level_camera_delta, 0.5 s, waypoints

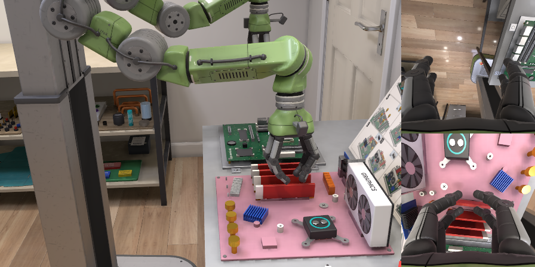R 177 512 913, 3 99 -16, -99 0 -15, 19, tips 18 -18 147, 18 17 147, -18 18 147, -18 -17 147. L 173 420 1534, 0 100 0, 6 0 -100, 126, tips 18 74 147, 18 -74 147, -18 -74 147, -18 74 147. Base. Camera 588, -2 41 91, 100 4 0

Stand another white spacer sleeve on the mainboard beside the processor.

R471510393499478500499t500501500i500499500m500500500r500501500 L500500500500502500500 B500501500
